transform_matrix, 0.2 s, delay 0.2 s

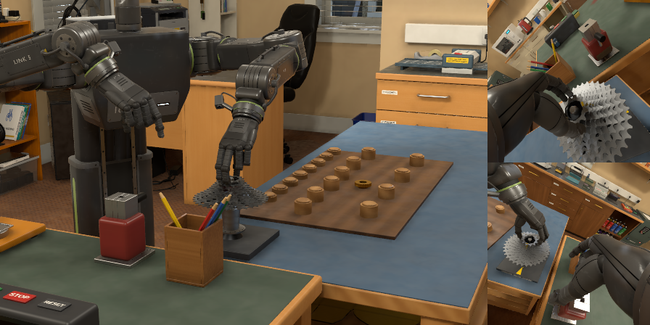R 575 -210 247, -11 27 -96, 92 39 0, 48, tips 12 -2 105, 12 80 105, 5 37 62, -8 34 55, -18 32 50. L 621 -49 140, -1 -3 -100, -60 80 -2, 48, tips 12 -8 105, 20 -69 105, 5 -68 105, -9 -34 52, -18 -34 47. Base. Camera 1859 -799 557, -82 52 -26, 53 84 -1
right matrix: -0.370 0.922 -0.115 0.575 0.881 0.388 0.273 -0.210 0.296 0.000 -0.955 0.247; gripper: 0.048; thumb: 0.012 -0.002 0.105; index: 0.012 0.080 0.105; middle: 0.005 0.037 0.062; ring: -0.008 0.034 0.055; little: -0.018 0.032 0.050
left matrix: -0.798 -0.603 -0.013 0.621 -0.602 0.798 -0.034 -0.049 0.031 -0.019 -0.999 0.140; gripper: 0.048; thumb: 0.012 -0.008 0.105; index: 0.020 -0.069 0.105; middle: 0.005 -0.068 0.105; ring: -0.009 -0.034 0.052; little: -0.018 -0.034 0.047
base: 0.000 0.000 0.000

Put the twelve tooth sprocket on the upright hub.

right matrix: -0.371 0.922 -0.115 0.575 0.881 0.388 0.272 -0.210 0.295 0.000 -0.955 0.247; little: -0.017 0.033 0.049
left matrix: -0.795 -0.606 -0.014 0.621 -0.606 0.795 -0.033 -0.050 0.031 -0.018 -0.999 0.148; gripper: 0.055; thumb: 0.013 -0.004 0.105; index: 0.020 -0.073 0.106; middle: 0.005 -0.072 0.105; ring: -0.009 -0.035 0.052
